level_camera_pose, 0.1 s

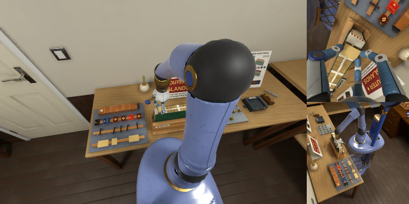R 41 581 395, 0 100 -1, -17 1 99, 34, tips 0 -48 147, 11 7 147, -12 7 147. Base. Head -10 54. Camera 1596, 0 81 59, 100 0 0
R510645349500600499483501599034t500500500i500500500m500500500 B500500500 E500500

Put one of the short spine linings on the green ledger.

R510645349500600499483501599019t500504500i499498499m501498499
